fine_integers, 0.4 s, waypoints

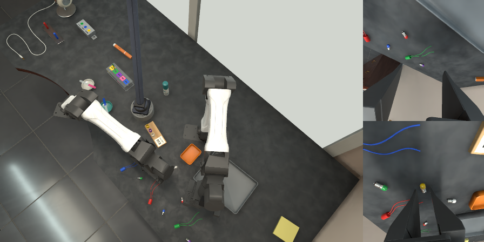R 247 109 824, 9 23 -97, -87 48 3, 24. L 336 313 917, 47 -12 -87, 15 99 -6, 75. Camera 430 252 1896, -35 -6 -93, -18 98 0
24747,10869,82419,-14860,25295,2265,2393,33618,31328,91659,1759,26338,-1227,7500

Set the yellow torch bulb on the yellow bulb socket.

24812,10887,81360,-14774,25311,2296,2395,33618,31326,91658,1759,26338,-1227,7500
